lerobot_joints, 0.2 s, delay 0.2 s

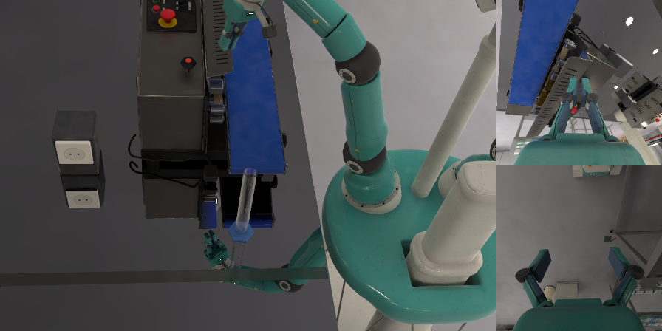R joints -16 33 45 -20 107 11, 524 -197 300, 0 0 -100, 0 100 0, 96. L joints 50 -11 56 -20 105 -32, 167 556 414, 4 24 -97, -49 85 20, 6. Torso joints 530. Camera -933 682 1380, 61 -12 -78, -7 -99 9
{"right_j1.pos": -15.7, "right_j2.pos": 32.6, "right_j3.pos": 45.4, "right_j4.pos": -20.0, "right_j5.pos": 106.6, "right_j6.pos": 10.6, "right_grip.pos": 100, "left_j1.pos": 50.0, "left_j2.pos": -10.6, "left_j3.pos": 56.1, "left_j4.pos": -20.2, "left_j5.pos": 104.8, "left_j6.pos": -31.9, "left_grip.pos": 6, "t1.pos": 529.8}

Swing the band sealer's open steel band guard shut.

{"right_j1.pos": -15.7, "right_j2.pos": 32.6, "right_j3.pos": 45.3, "right_j4.pos": -20.1, "right_j5.pos": 106.7, "right_j6.pos": 10.6, "right_grip.pos": 100, "left_j1.pos": 51.0, "left_j2.pos": -7.2, "left_j3.pos": 54.8, "left_j4.pos": -24.6, "left_j5.pos": 96.9, "left_j6.pos": -18.2, "left_grip.pos": 0, "t1.pos": 529.8}
